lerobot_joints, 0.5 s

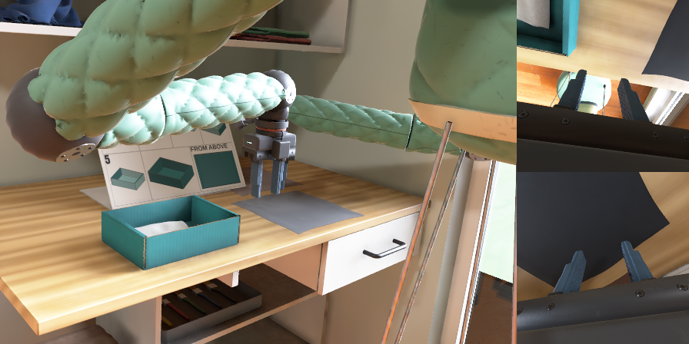R joints 23 39 -32 96 44 -95 -117, 728 -357 851, 0 0 -100, 57 82 0, 52. L joints 53 16 -85 106 54 -94 78, 566 -139 916, 0 1 -100, -14 -99 -1, 45. Torso joints 885. Base. Camera -83 670 1221, 62 -74 -25, -75 -65 7
{"right_j1.pos": 22.8, "right_j2.pos": 38.9, "right_j3.pos": -32.0, "right_j4.pos": 95.5, "right_j5.pos": 43.9, "right_j6.pos": -95.1, "right_j7.pos": -117.4, "right_grip.pos": 47, "left_j1.pos": 53.1, "left_j2.pos": 16.4, "left_j3.pos": -84.8, "left_j4.pos": 105.6, "left_j5.pos": 54.0, "left_j6.pos": -93.9, "left_j7.pos": 78.5, "left_grip.pos": 41, "t1.pos": 885.2, "forward.pos": 0.0, "left.pos": 0.0, "turn_left.pos": 0.0}

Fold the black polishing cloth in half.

{"right_j1.pos": 25.8, "right_j2.pos": 41.0, "right_j3.pos": -35.4, "right_j4.pos": 92.4, "right_j5.pos": 46.9, "right_j6.pos": -92.3, "right_j7.pos": -135.7, "right_grip.pos": 44, "left_j1.pos": 52.5, "left_j2.pos": 7.9, "left_j3.pos": -86.6, "left_j4.pos": 98.5, "left_j5.pos": 52.4, "left_j6.pos": -93.2, "left_j7.pos": 80.5, "left_grip.pos": 41, "t1.pos": 886.2, "forward.pos": 0.0, "left.pos": 0.0, "turn_left.pos": 0.0}
